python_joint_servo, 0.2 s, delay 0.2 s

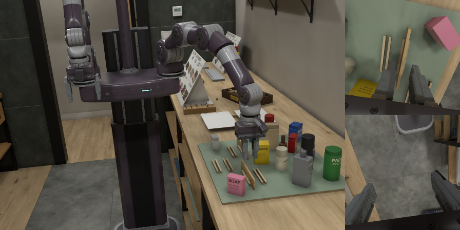R joints -5 -10 24 125 0 41 5, 307 -166 316, 0 0 -100, 0 100 0, 94. L joints 24 59 18 58 0 46 156, 529 402 115, -1 0 -100, 0 -100 0, 26. Torso joints 857. Base. Camera 1661 44 705, -94 8 -34, 11 99 -7
right.servo_j([-0.090, -0.178, 0.423, 2.187, 0.000, 0.709, 0.090])
right.gripper.move(0.094)
left.servo_j([0.425, 1.029, 0.313, 1.007, -0.008, 0.800, 2.719])
left.gripper.move(0.026)
torso.move(0.857)
base.move(0.000, 0.000, 0.000)

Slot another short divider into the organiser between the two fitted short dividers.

left.servo_j([0.422, 1.088, 0.331, 0.983, -0.005, 0.731, 2.724])
